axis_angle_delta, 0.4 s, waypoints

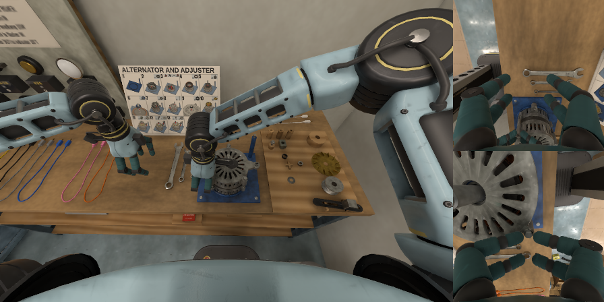R 350 72 108, 1 8 -100, -99 10 0, 11, tips 19 -14 109, 19 14 109, -19 13 108, -19 -13 108. L 379 260 164, 1 0 -100, 100 0 1, 55, tips 19 35 132, 19 -36 131, -19 -35 131, -19 35 131. Base. Head 0 54. Camera 126 2 576, 58 0 -81, 0 -100 0

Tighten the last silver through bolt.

right position: 0.9 -0.3 0.0; rotation: 0.00 -0.01 -1.00 28.3; gripper: 1.1; thumb: 0.0 0.0 0.0; index: 0.0 0.0 0.0; middle: 0.0 0.1 0.1; ring: 0.0 0.0 0.0
left position: 0.0 -0.1 0.0; rotation: -0.62 0.77 0.14 0.2; gripper: 5.5; thumb: 0.0 0.1 0.0; index: 0.0 0.0 0.0; middle: 0.0 0.0 0.0; ring: 0.0 0.0 0.0
base: 0.0 -0.1 0.0
head: -0.1 0.0
